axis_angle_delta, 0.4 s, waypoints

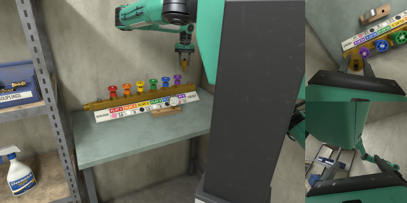R 158 25 331, -13 79 60, 90 -16 41, 110. L 584 430 239, -1 0 -100, -28 96 0, 39. Base. Camera -581 -16 609, 77 45 -45, 49 -87 -2

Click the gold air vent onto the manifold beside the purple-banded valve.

right position: 0.0 0.0 0.0; rotation: 0.82 -0.40 0.40 0.1
left position: 5.4 -1.1 -5.4; rotation: 0.04 -0.20 0.98 2.4; gripper: 0.0
base: 0.0 0.0 0.0
